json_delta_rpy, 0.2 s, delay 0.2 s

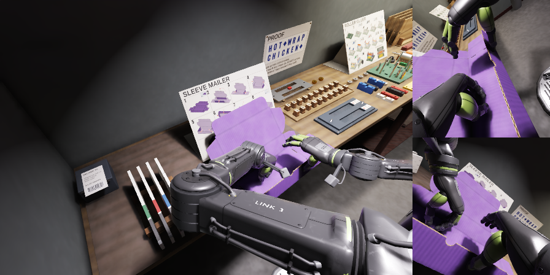R 412 -75 885, 52 4 -86, 85 6 52, 93, tips 13 -9 123, 21 99 125, 4 99 125, -13 100 122, -28 100 105. L 437 40 822, -1 5 -100, -29 96 5, 12, tips 15 -33 124, 21 -58 123, 4 -62 124, -12 -65 122, -28 -67 109. Base. Camera 117 441 1495, 64 -34 -69, -52 -85 -7

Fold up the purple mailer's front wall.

{"right": {"position": {"x": -4.0, "y": -0.7, "z": 0.4}, "rotation": {"roll": -0.2, "pitch": 3.3, "yaw": 0.1}, "grip": 0.75}, "left": {"position": {"x": 0.4, "y": 0.2, "z": -0.2}, "grip": 0.34, "thumb": {"thumb_x": 0.4, "thumb_y": 1.4, "thumb_z": -0.2}, "index": {"index_x": 0.8, "index_y": -3.0, "index_z": 0.4}, "middle": {"middle_x": -0.1, "middle_y": -1.2, "middle_z": 0.3}}}
